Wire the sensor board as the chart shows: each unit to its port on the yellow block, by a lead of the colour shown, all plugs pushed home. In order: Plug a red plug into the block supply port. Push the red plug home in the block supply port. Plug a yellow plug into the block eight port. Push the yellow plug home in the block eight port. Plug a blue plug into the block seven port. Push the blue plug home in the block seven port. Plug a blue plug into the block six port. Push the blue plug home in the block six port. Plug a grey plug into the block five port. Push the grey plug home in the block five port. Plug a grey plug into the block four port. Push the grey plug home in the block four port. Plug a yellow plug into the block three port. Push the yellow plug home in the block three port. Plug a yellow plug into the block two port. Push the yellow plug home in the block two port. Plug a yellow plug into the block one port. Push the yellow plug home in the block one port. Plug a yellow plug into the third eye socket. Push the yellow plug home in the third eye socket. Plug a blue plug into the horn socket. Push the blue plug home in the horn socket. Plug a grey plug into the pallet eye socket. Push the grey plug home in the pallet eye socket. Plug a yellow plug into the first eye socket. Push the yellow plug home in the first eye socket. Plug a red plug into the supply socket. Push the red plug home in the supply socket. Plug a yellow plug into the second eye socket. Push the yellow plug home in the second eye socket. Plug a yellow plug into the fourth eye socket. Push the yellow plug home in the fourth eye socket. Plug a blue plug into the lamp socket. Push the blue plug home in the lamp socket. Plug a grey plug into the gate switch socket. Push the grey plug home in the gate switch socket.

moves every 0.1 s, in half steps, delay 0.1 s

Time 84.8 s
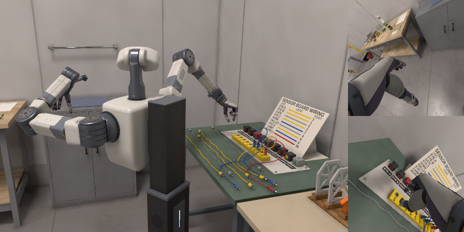C517 R588647710510599494592493538011t515528624i515566625m507543574r490540566l478539560e512547665 L349611637500600500580500440096t515512623i521394624m504394625r487393622l472396602e346600552

R467518569537506514500
R467520569535506513500
R468526568534506514500
R470532566535506516500
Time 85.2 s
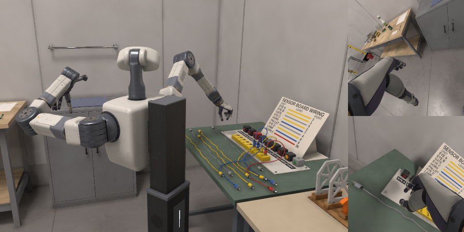C517 R581651724501599516594494533011t515528624i515566625m507543574r490540566l478539560e512550668 L350611637500600500580500440096t515512623i521394624m504394625r487393622l472396602e346600552

R471538565535506516500
R471542562537504514500
R470548561537504514500
R473552555534506514500
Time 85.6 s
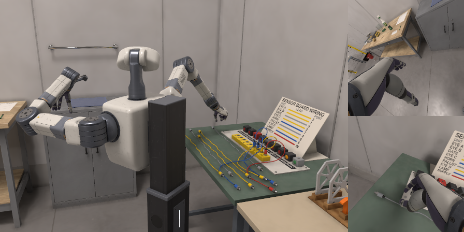C517 R574658739491591541596497528011t515528624i515566625m507543574r490540566l478539560e511559673 L350611637500600500580500440096t515512623i521394624m504394625r487393622l472396602e346600552

R477548548527504510500
R484540535518504507500
R491524520510502504500
hold
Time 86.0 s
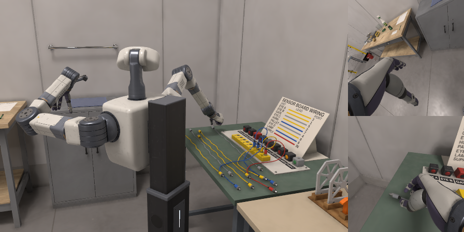C517 R569668750486580558597499524011t515528624i515566625m507543574r490540566l478539560e510571679 L350611638500600500580500440096t515512623i521394624m504394625r487393622l472396602e346600552

hold
hold
hold
hold
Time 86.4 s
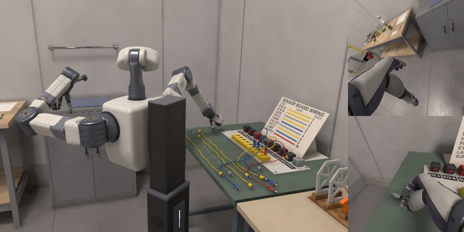C517 R569669751486579560597500524011t515528624i515566625m507543574r490540566l478539560e510573680 L350611637500600500580500440096t515512623i521394624m504394625r487393622l472396602e346600552

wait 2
R500508511
R500518523
R503526528
R503528528
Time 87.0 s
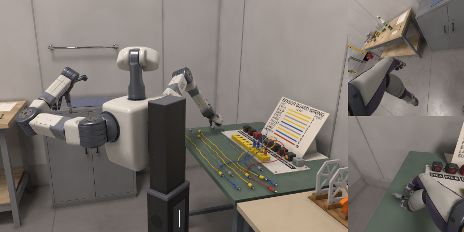C517 R569670753486579560597500524011t515528624i515566625m507543574r490540566l478539560e510575680 L350611637500600500580500440096t515512623i521394624m504394625r487393622l472396602e346600552

R501526521
R501524513
R500518506
R500514500
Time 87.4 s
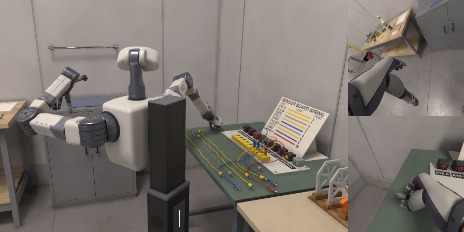C517 R569676758486579560597500524011t515528624i515566625m507543574r490540566l478539560e511582682 L350611638500600500580500440096t515512623i521394624m504394625r487393622l472396602e346600552

R500508500
hold
Rt499500500
hold
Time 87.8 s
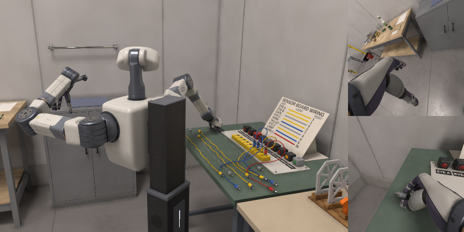C517 R569677758486579560597500524011t516528624i515565625m507543574r490540566l478539560e511584682 L349611637500600500580500440096t515512623i521394624m504394625r487393622l472396602e346600552

Rt499504500i501495500
Ri500496500
Rt499505500i500495500
Rt499505500i500495500
Rt499505500
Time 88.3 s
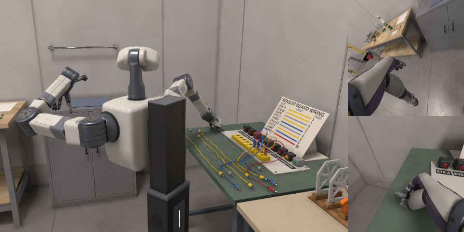C517 R569677758486579560597500524005t516532625i515561626m507543574r490540566l478539560e511584682 L349611637500600500580500440096t515512623i521394624m504394625r487393622l472396602e346600552

Rt498501500i500499500
Rt499507497i501493497m500500499r500501499l501500499
Rt500514495i502486495m500500497r500500497l501500497
Rt500518493i503483493
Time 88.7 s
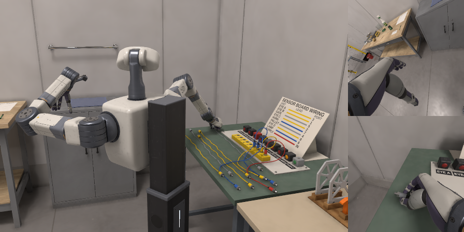C517 R569677758486579560597500524003t517533624i516559625m507543573r490540566l479539560e511584682 L349611637500600500580500440096t515512623i521394624m504394625r487393622l472396602e346600552

Rm500500497r500500497l501500497
Rm500500497r500500497l501500497
R500500500m500500497
R501486499m500500497r499500497l500500498
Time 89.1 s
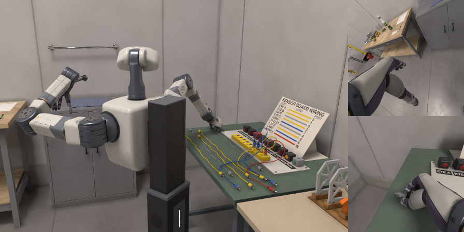C517 R569677758486579560597500524002t517534624i516558625m507544569r491540562l480539556e511584682 L349611637500600500580500440096t515512623i521394624m504394625r487393622l472396602e346600552

R501470499t500514495i502486495m500500497r499500497l500500498
R500448494492500497500t500509498i501492498m500500497l500500498
R500432489485498493500t500507498i501493498m500500497r500501498l500501498
R502416479476496490500t500508498i501492498m500500497
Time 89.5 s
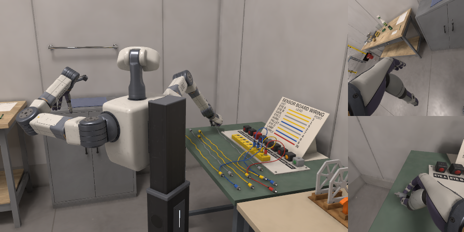C517 R570670757487581557597499524003t516534624i516559625m507544566r490539559l479539553e511578681 L350611638500600500580500440096t515512623i521394624m504394625r487393622l472396602e346600552

R503412463469494486500t501507498i501492498m500501498r500501499l500501499
R506422443466494486500t501509497i502491497r500501499l500501499
R509436427465494484500t501511497i502489496m500501499r500501499
R508454414463494486500t501513496i502487495r500501499l500501499
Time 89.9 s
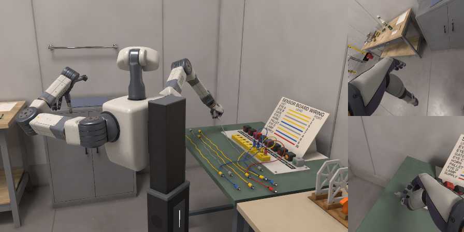C517 R571653747493593537596496528003t516534624i516559625m507545563r490541557l478541552e509560675 L350611637500600500580500440096t515512623i521394624m504394625r487393622l472396602e346600552

R508472408463494486500t502515495i502486495r500501499l500501499e473450476
R507484404463494486500t502517494i503485494r500501499
R508490402465494484500i503484494r499502499
R507492404465494484500t502517494
